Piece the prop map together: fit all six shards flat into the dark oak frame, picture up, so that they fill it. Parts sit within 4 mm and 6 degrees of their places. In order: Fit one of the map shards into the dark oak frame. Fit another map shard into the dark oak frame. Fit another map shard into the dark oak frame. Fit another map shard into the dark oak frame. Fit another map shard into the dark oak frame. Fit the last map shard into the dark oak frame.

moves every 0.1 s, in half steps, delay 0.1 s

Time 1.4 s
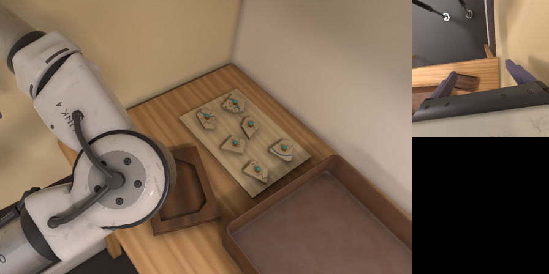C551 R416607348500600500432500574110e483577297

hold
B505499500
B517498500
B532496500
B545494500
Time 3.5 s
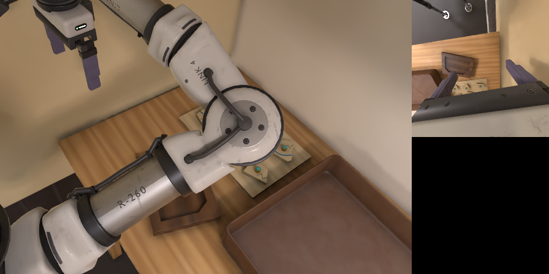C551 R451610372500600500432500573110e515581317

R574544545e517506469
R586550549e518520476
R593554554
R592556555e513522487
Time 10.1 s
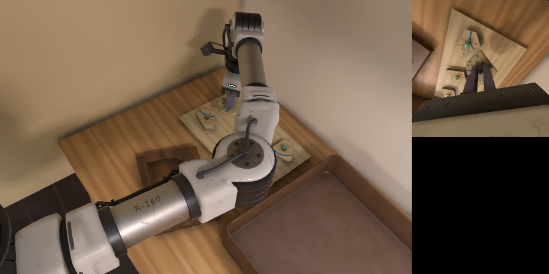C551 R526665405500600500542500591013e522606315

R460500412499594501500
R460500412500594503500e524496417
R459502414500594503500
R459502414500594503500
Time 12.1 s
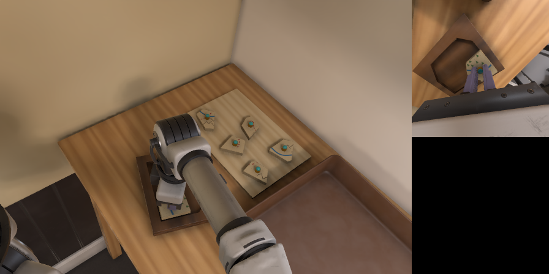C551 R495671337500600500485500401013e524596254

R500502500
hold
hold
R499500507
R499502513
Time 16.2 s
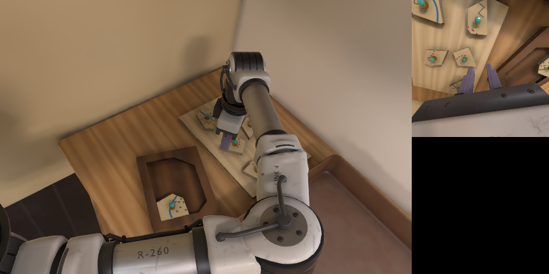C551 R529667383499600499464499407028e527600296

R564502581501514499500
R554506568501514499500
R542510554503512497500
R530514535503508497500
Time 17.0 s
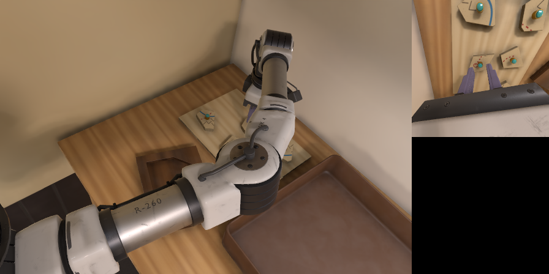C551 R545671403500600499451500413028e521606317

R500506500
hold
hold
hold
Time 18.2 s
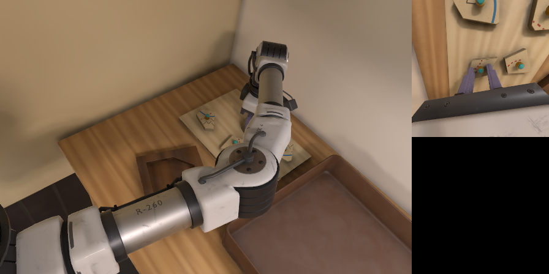C551 R544679403500600500451500413028e521609317

R500500500500500500472
hold
hold
hold
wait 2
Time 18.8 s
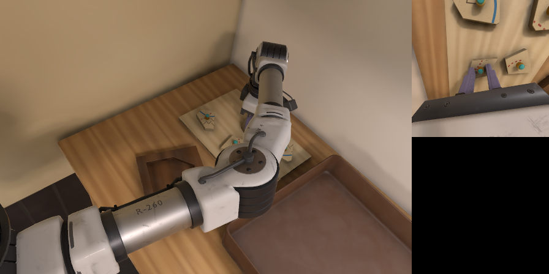C551 R544679403500600500451500413018e521609317

hold
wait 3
R500492500
R500482500500496500500
R499468499500480500500
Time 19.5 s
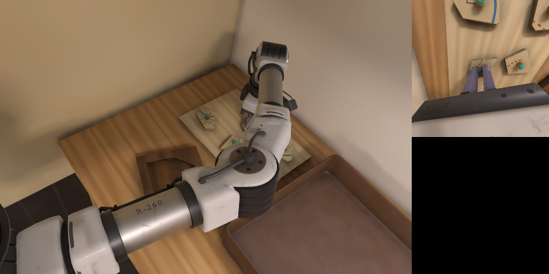C551 R544678403500600500452500412013e521608317

R496458496500462500500
R487452482500438500500
R476452462500420500500
R465464442500412500500
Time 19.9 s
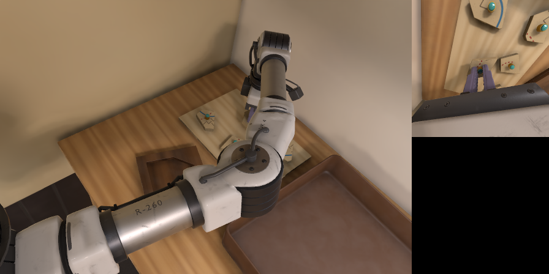C551 R543670402500600500478500402013e522605314

R456480431499410501500
R452494426499410501500
R452500424499410501500
R452500424499410501500
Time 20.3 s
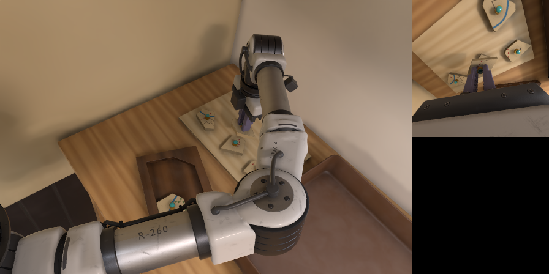C551 R534665388500600500543500410013e526601298

R452500424499410501500e508508426
R450502425500410500500
R450502425500410500500
R452502424497410500500
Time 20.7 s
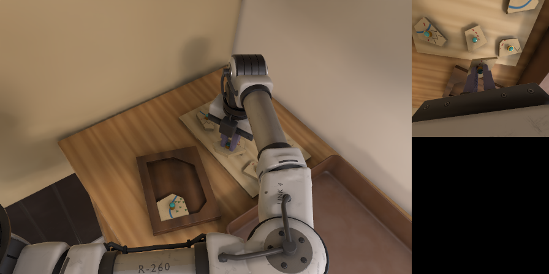C551 R523665369500600501594500465013e528601277

R452502424497410500500
R453504428499408501500
R456508434499408501500
R463510443499410501500
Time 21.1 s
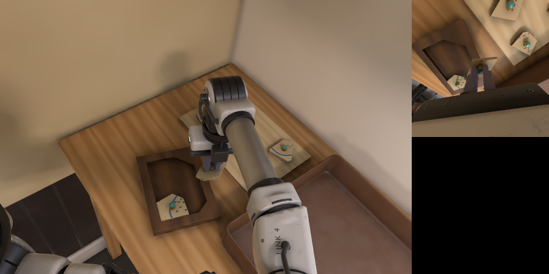C551 R513665354500600500595499532013e527603263

R472512455499414501500
R482516470499432501500
R490518484499456501500
R494514494500478500500
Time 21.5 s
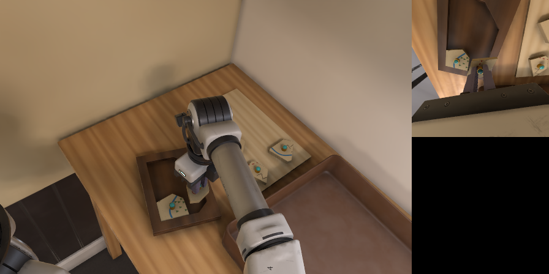C551 R507668345500600500563500578013e526605257

R499510499
R500508500
R500506500
R500504500
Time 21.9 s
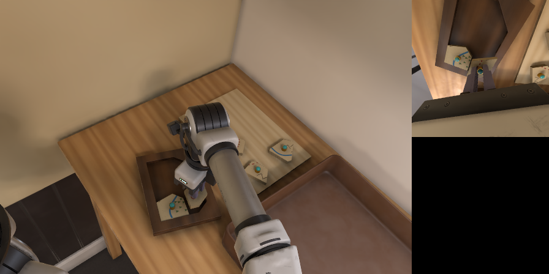C551 R507670345500600500558500581013e526606257

R500502500
hold
R500500500
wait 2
R501506499
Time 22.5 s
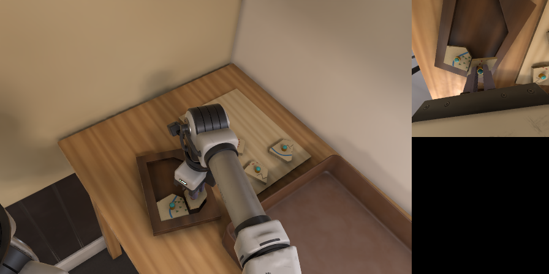C551 R507671345500600500558500581013e526606257

R500512497
R500514497
R500512500
R500512500
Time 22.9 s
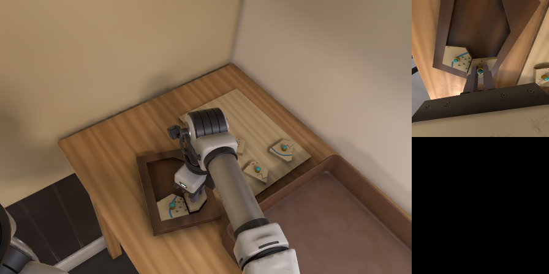C551 R507673344500600500558500581013e526607257

R500512500
R501512499
R501510499
R501508499
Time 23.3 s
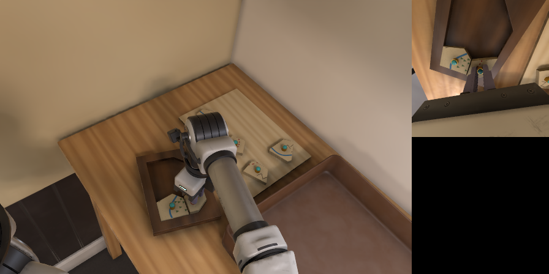C551 R507676344500600500558500581013e526609257

R501506499
R501504499
R500504500
hold
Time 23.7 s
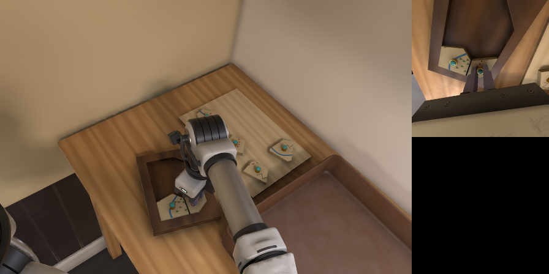C551 R507677344500600500558500581013e526609257

hold
R500500500500500500510
R500500500500500500509
hold
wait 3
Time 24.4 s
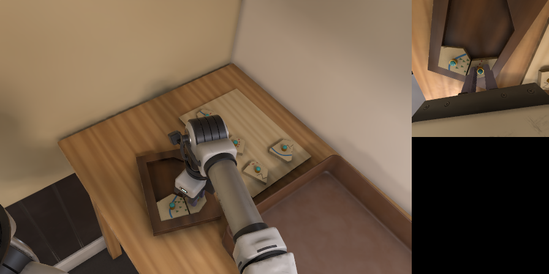C551 R507677344500600500558500581022e526609257

hold
hold
R500490500500500500506
R501478501
R508466511500502500500e501490510
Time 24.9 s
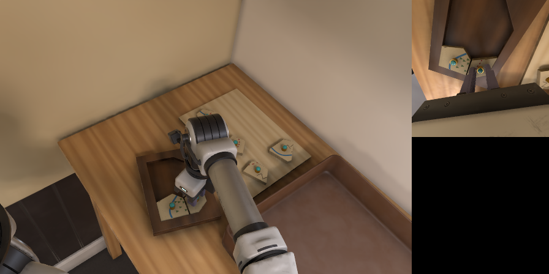C551 R507676344500600500558500581022e526609257

R516458527500504500500
R530466552500508500500
R545480576500510500500
R555492595500510500500
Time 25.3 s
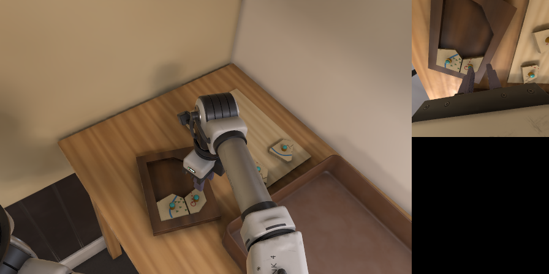C551 R514668355500600500562500578028e528606266

R559498602501510499500
R558500598501510499500
R555502592501510499500
R547506578501512499500
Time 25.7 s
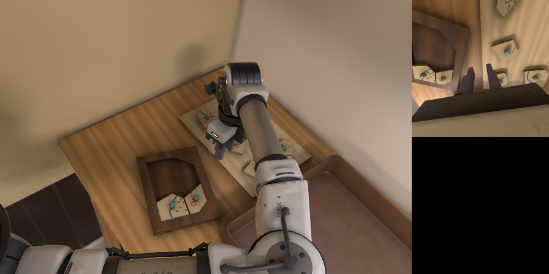C551 R526668376499600500568501573028e529606286

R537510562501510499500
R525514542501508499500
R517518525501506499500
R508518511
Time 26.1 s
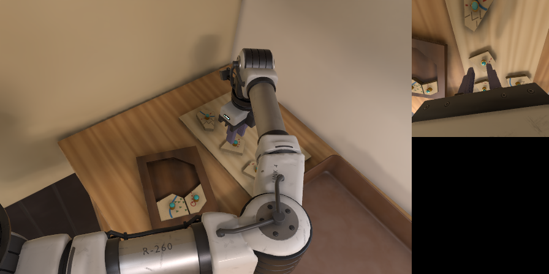C551 R531670385499600500572501569028e528607295

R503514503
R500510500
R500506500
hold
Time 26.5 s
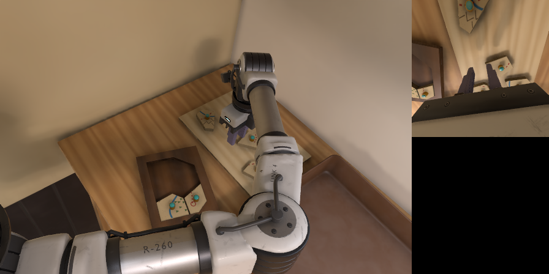C551 R532673386500600500573500568028e527609296

hold
hold
R506500503
R516500507
R528498511
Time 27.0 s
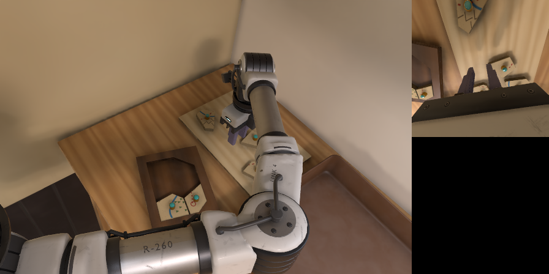C551 R534673387500600500573500568028e527609297

R537498514
R541498518
R541498518500498500500
R534496514
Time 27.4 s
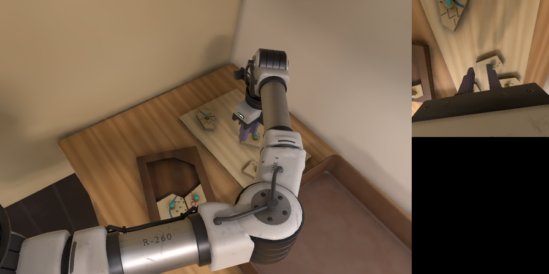C551 R542673390499600500573501569028e526610302

R524498510
R511502506
R504504501
R500504500
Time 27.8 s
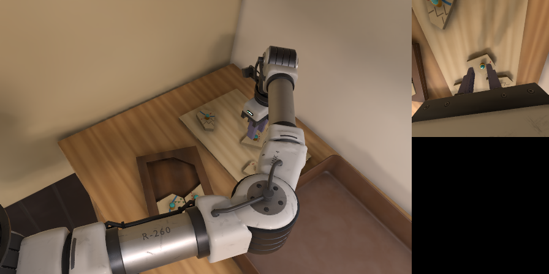C551 R545673391499600500572501569028e526610304

R500502500
hold
hold
R504508501
R507518501
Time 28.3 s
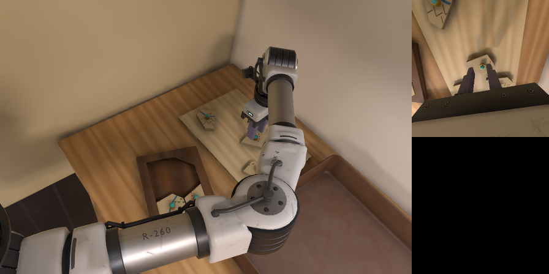C551 R546674392500600500572500569028e526610304

R506522500
R501520499
R500514500
R500508500
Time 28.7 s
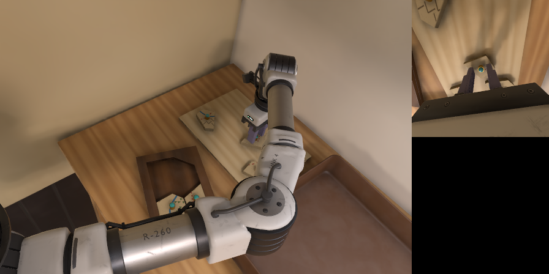C551 R546678392500600500572500569028e526612304

R500504500
hold
hold
R500500500500500500472
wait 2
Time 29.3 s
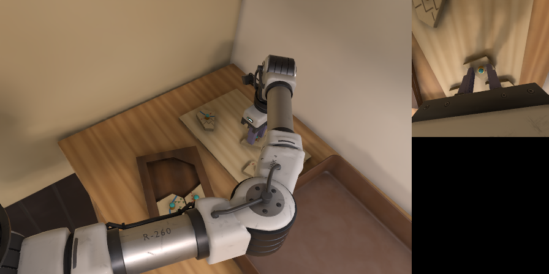C551 R546678391500600500572500569028e526613304

hold
hold
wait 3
R500490500
R500480500500504500500
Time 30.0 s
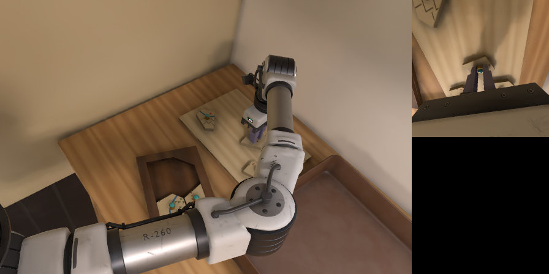C551 R546678391500600500572500569013e526612304

R497464500500518500500
R492454497500538500500
R470452487500560500500
R448456476500578500500e507478465
